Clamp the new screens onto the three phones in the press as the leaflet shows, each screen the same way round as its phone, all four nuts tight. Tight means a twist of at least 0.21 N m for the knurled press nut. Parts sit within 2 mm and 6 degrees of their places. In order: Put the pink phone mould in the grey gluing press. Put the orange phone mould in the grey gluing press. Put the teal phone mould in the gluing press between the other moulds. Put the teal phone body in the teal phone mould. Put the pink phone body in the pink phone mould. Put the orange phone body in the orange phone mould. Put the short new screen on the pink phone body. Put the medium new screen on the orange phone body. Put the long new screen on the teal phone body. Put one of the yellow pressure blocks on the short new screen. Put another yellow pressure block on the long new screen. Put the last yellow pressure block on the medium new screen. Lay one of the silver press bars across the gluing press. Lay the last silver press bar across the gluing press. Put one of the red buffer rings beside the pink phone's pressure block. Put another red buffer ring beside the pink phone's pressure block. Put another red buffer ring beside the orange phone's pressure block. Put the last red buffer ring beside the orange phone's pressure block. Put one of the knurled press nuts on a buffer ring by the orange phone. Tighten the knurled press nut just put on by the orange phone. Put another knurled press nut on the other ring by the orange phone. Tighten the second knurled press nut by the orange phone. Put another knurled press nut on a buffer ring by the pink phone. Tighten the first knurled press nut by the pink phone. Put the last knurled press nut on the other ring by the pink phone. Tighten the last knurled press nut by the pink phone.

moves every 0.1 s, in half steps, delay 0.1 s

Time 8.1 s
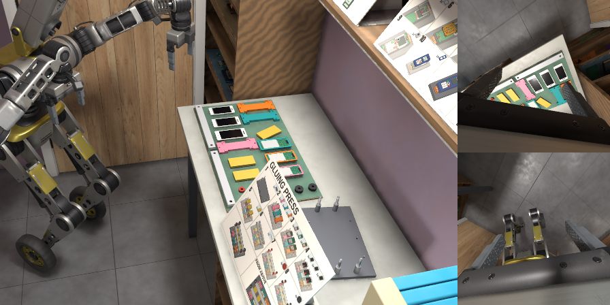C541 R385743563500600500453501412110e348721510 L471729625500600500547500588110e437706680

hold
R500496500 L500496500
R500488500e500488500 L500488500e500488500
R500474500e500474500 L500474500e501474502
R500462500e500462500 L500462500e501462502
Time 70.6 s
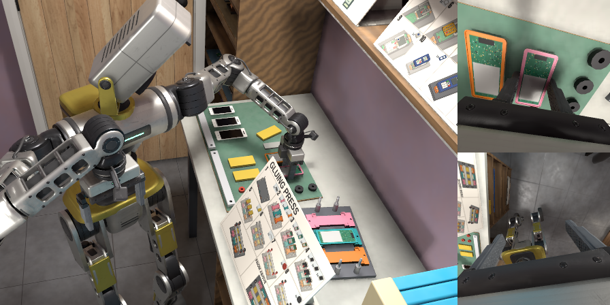C541 R451702423500600500422500438110e396681390 L569799565500600500525500403049e511718599

L511418479500504500500e506482502
L529422446500506500500e541482486
L545438415500508502500e574484468
L556460395500508502500e597480450
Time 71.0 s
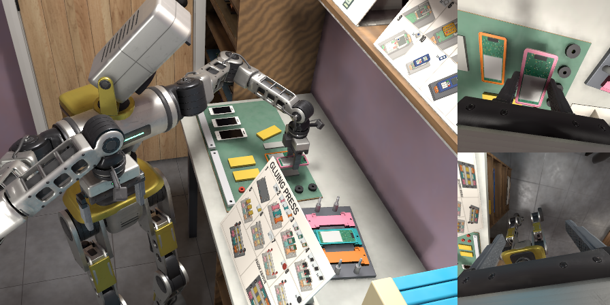C541 R451702424500600500422500438110e396681390 L572784559500600500522500403049e513715599

L561478389500506500500
L561490385500506498500
L561496385500508498500
L561504385500508500500
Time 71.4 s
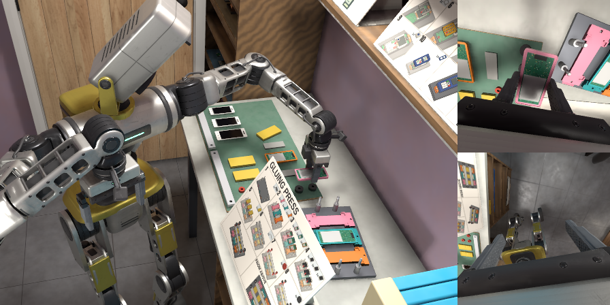C541 R451702424500600500422500438110e396681390 L584778536500600500517500401049e535708585

Re500500500 L559514391498506500500e577462388
L545536413498506498500e556488405
L530558442e537508424
L516566473
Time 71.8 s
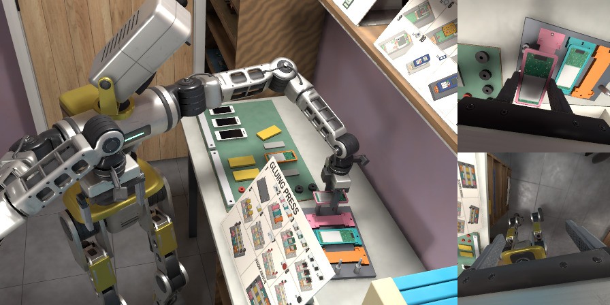C541 R451703423500600500422500438110e396681390 L596782513499600500512500401049e551699562

L506566494
L500554502
L500540504
L500520502
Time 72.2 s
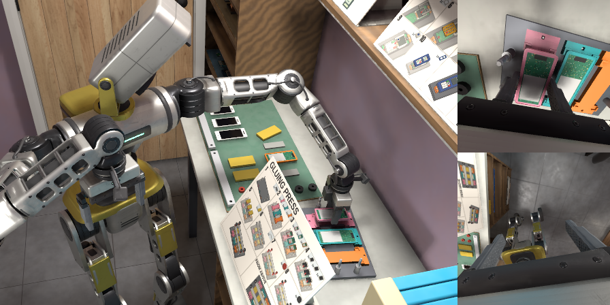C541 R451702423500600500422500438110e396681390 L598795509500600500511500401049e554703554

L500506502
hold
hold
L502500500
L502502500
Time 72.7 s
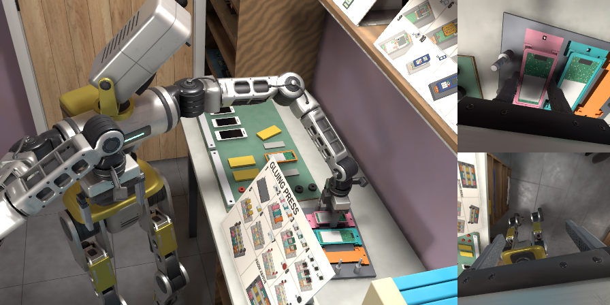C541 R451702423500600500422500438110e396681390 L598798510500600500511500401049e555704553

L500506500
L500508500
L500508500
L500506500
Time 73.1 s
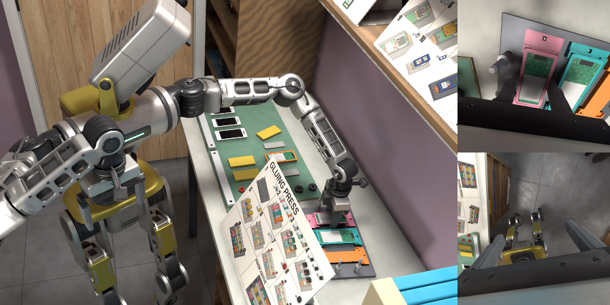C541 R451702423500600500422501438110e396681390 L598799510500600499511499401049e555704552

L500508502
hold
hold
L500508502502502500500
L500508504
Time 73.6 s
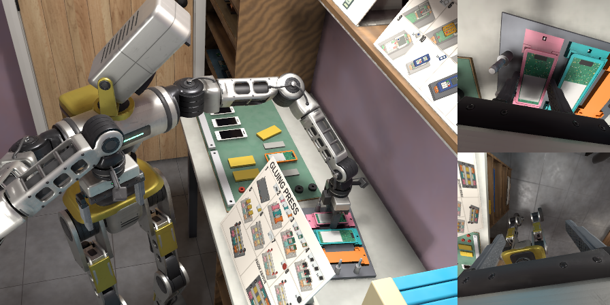C541 R451702423501600500422501438110e396681390 L598799509500600499511499401049e555704552

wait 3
L500508506
L500508508
hold
hold
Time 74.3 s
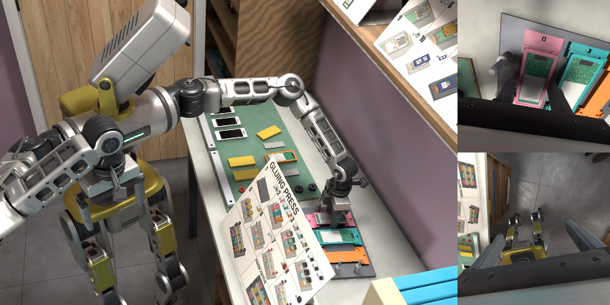C541 R451702423501600500422501438110e396681390 L598799510501600498510498401049e555704552

hold
L500506508504498502500
hold
L500504508502498502500
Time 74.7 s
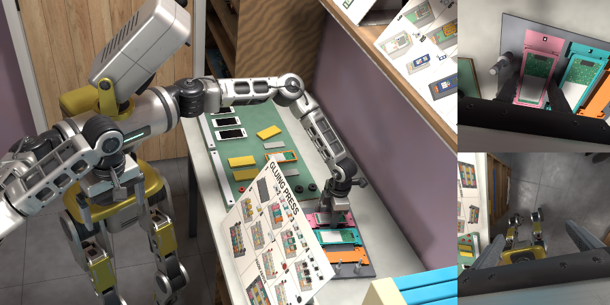C541 R451702423500600500422501438110e396681390 L598799510501600499511499401049e555704552

hold
hold
L500500500500500500500
hold
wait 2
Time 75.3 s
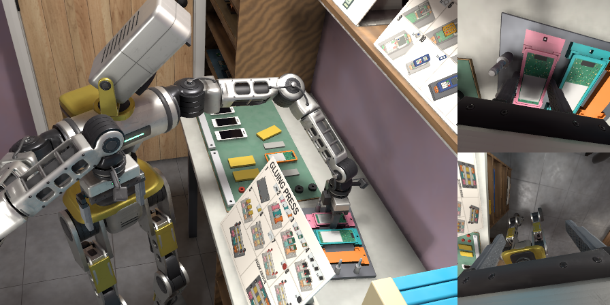C541 R451702423500600500422500438110e396681390 L598800510500600499511499401049e555705552

L500500502500500500510
L500500502500500500506
hold
hold
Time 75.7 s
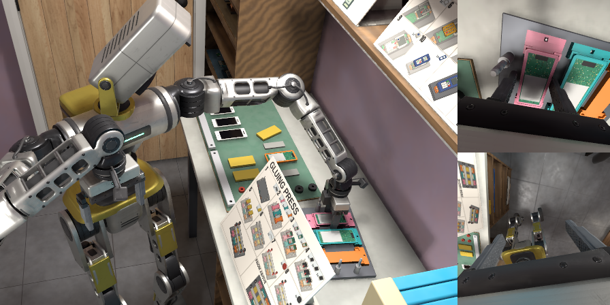C541 R451702424500600500422500438110e396681390 L598800510500600499511499401059e555705552

hold
hold
L500492500
L500474504502498500500
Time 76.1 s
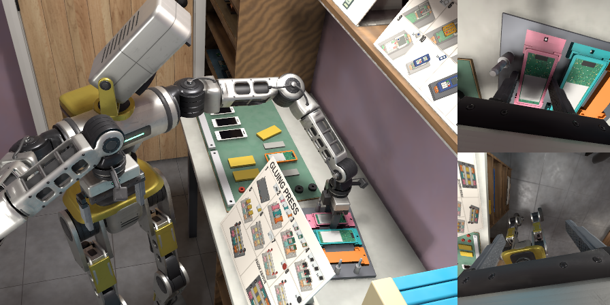C541 R451702423500600500422500438110e396681390 L598799510500600499511499401055e555705552

L500452506
L500428504
L496408508500498502509
L486398527
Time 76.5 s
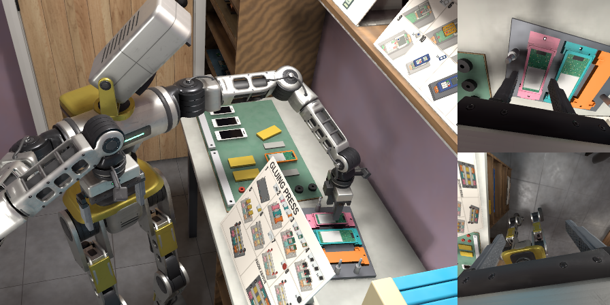C541 R451702423500600500422500438110e396681390 L598787511500600499512499401055e553702557

L475404553500496500500
L461428582
L452454603502496502500
L447474615502496502500e418540593
